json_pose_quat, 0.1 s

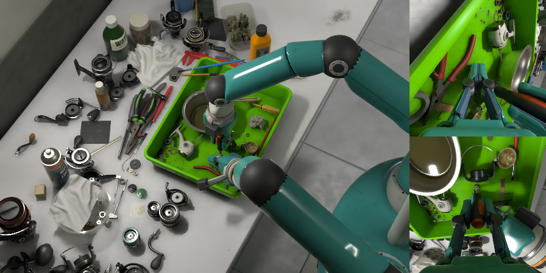R 565 -37 97, 0 1 -100, -100 6 0, 21. L 571 -12 24, 68 -32 -66, 50 -46 73, 0. Camera 132 734 1658, 26 -42 -87, -87 -49 -3
{"right": {"position": [0.565, -0.037, 0.097], "rotation": [0.003, -0.685, 0.728, 0.005], "gripper": 0.021}, "left": {"position": [0.571, -0.012, 0.024], "rotation": [0.322, 0.815, 0.407, 0.257], "gripper": 0.000}}

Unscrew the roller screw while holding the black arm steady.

{"right": {"position": [0.565, -0.038, 0.091], "rotation": [-0.001, -0.836, 0.548, 0.009], "gripper": 0.000}, "left": {"position": [0.571, -0.012, 0.018], "rotation": [0.317, 0.817, 0.408, 0.254]}}
